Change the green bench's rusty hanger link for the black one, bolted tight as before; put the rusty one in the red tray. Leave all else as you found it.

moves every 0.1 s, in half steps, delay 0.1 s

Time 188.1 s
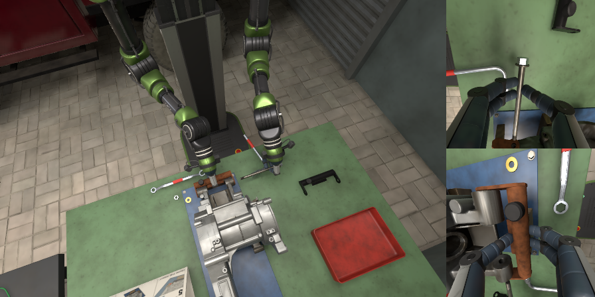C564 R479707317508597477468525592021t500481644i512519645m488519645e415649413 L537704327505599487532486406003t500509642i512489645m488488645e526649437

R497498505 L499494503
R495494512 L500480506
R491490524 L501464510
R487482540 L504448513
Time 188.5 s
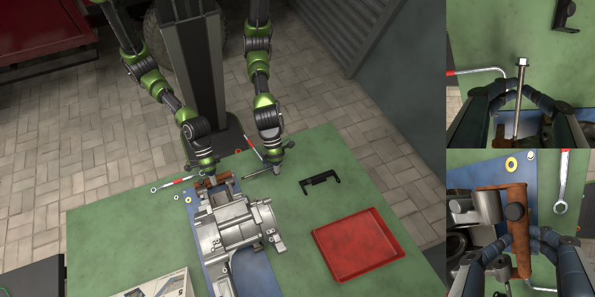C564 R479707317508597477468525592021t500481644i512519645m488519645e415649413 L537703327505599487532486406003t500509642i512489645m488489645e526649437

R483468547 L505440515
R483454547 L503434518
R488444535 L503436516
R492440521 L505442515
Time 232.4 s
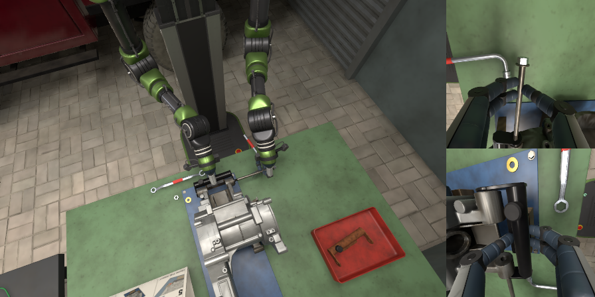C564 R479705317509596475470527592021t500481644i512519646m488520646e415649414 L530704325502599486531486406003t500510643i512489645m488489645e526649435

L492498500
hold
L496498501
hold
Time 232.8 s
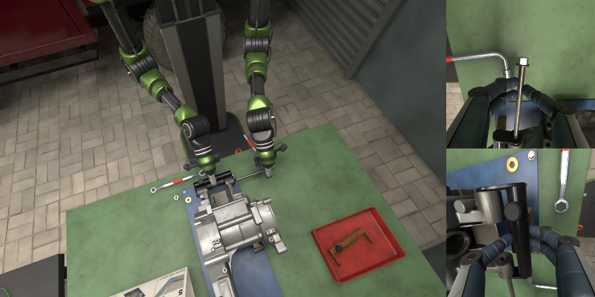C564 R479705317509596475470527592021t500481644i512519646m488520646e415649414 L529704324502599486531486406003t500510643i512489645m488489645e526649435

Rm500479492
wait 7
L496498501
L491498499
L487498498
L485498498
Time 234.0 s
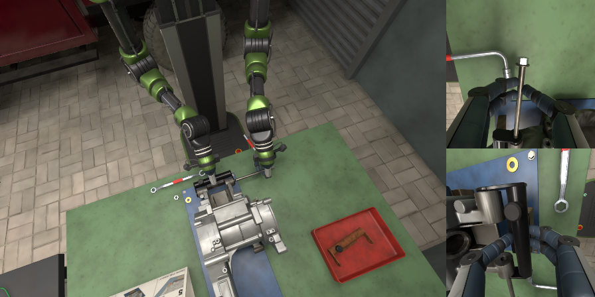C564 R479705317509596475470527592021t500481644i512519646m488520646e415649414 L528704324502599486531486406003t500510643i512489645m488489645e526649435

L485498498
L484498496
L484498496
L482498495
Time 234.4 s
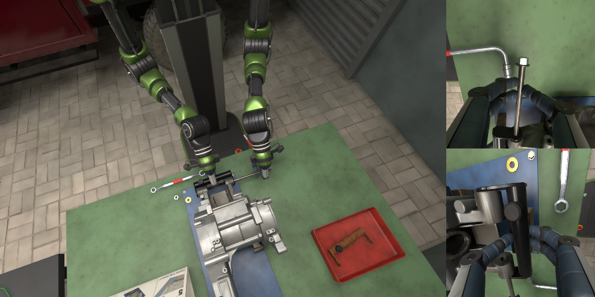C564 R479705317509596475470527592021t500481644i512519646m488520646e415649414 L526704323502599486531486406003t500510643i512489645m488489645e525649434

L475496495
L470496492
L465496490
L463498488
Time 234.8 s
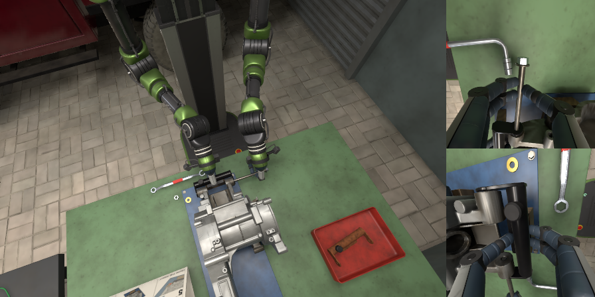C564 R479705317509596475470527592021t500481644i512519646m488520646e415649414 L522703322502599486531486406003t500510643i512489645m488489645e525649432

L461498489
L462498491
L466496492
L471498494
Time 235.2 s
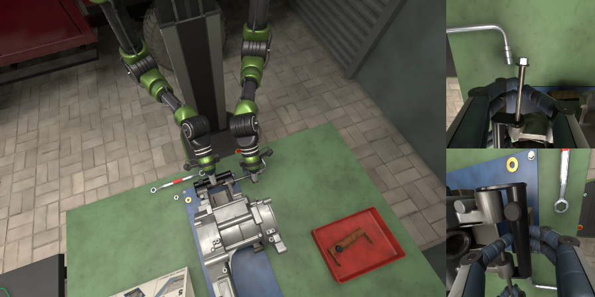C564 R479705317509596475470527592021t500481644i512519646m488520646e415649414 L515703320502599486531486406003t500510643i512489645m488489645e524648429

L480498498
hold
hold
hold
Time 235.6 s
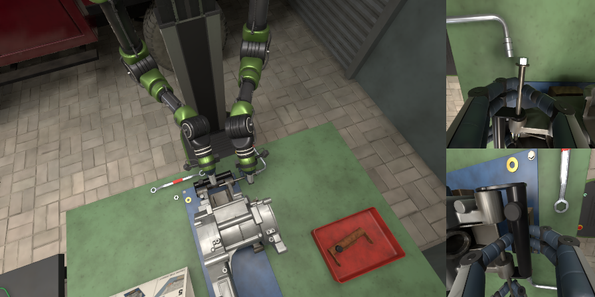C564 R479705317509596475470527592021t500481644i512519646m488520646e415649414 L512704319502599486531486406003t500510643i512489645m488489645e523648428

L501498502
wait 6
Lt500489495i500510496m500511495
Lt500499500i500501500m500501500
Lt500501500i500499500m500499500
Lt500502500i500498500m500498500
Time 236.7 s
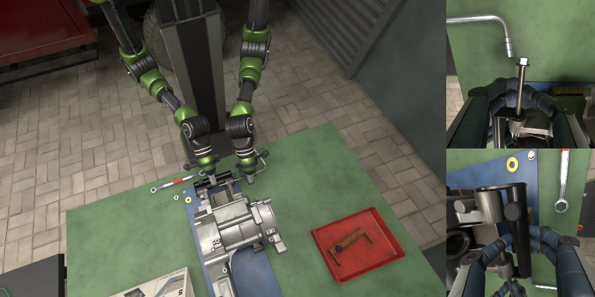C564 R479705317509596475470527592021t500481644i512519646m488520646e415649414 L512704319502599486531486406005t500511644i512489645m488489645e523648428

hold
hold
Lt500505500i500495500m500495500
Lt500507501i500494501m500494501
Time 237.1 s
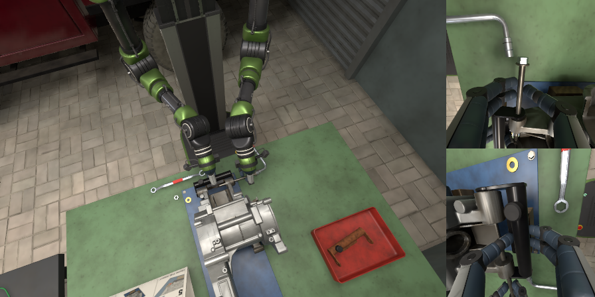C564 R479705317509596475470527592021t500481644i512519646m488520646e415649414 L512703319502599486531486406009t500513644i512487645m488487645e523648428

Lt500507501i500494501m500494501
Lt500505501i500496501m500496501
L499484504t500504501i500496501m500496501
L500454508501498502500
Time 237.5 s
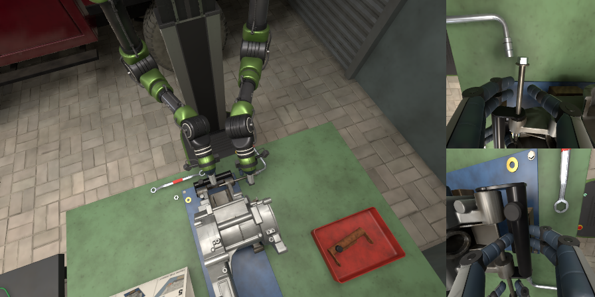C564 R479705317509596475470527592021t500481644i512519646m488520646e415649414 L512703319502599486531486406022t500520645i512481646m488481646e523648428

L507438508506490513500i500498500
L518446505515478535500
L530468497521468554500
L541486491524460566500
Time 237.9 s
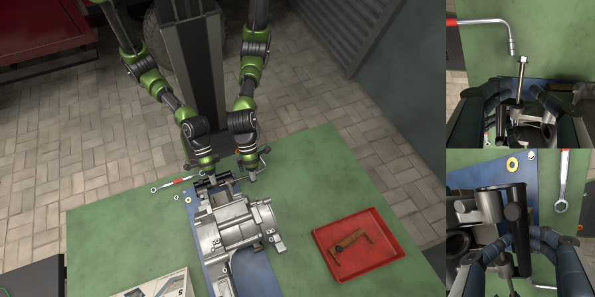C564 R479705317509596475470527592021t500481644i512519646m488520646e415649414 L513696320496599489536491407027t500522645i512478647m488478647e524648427

L545498490526458570500
L547504490526456571500
L546508494528456571500
L547510498530456570500
